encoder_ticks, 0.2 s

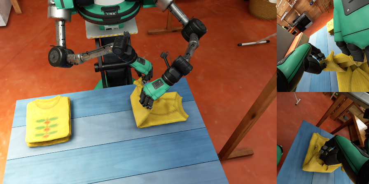R joints 54 12 -53 105 55 -86 -6, 407 102 174, -2 -5 -100, 25 97 -5, 0, tips 15 43 123, 20 57 125, 4 55 125, -13 51 122, -28 52 110. L joints 59 38 -46 87 90 -70 -43, 550 97 176, 4 -15 -99, -26 95 -16, 2, tips 16 -41 122, 20 -59 125, 4 -58 125, -13 -52 122, -27 -55 109. Torso joints 253. Base. Camera 1113 -51 988, -60 11 -79, 18 98 1
2661,2180,1449,3245,2671,1065,1980,0,15,43,123,20,57,125,4,55,125,-13,51,122,-28,52,110,2720,2484,1530,3042,3071,1249,1563,2,16,-41,122,20,-59,125,4,-58,125,-13,-52,122,-27,-55,109,253,0,0,2048

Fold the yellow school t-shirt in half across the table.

2678,2152,1415,3207,2660,1087,1993,0,17,57,117,20,46,121,4,51,123,-13,51,122,-28,52,110,2696,2506,1548,3033,3097,1254,1520,0,17,-54,117,20,-48,121,4,-53,123,-13,-53,122,-27,-55,109,253,0,0,2048
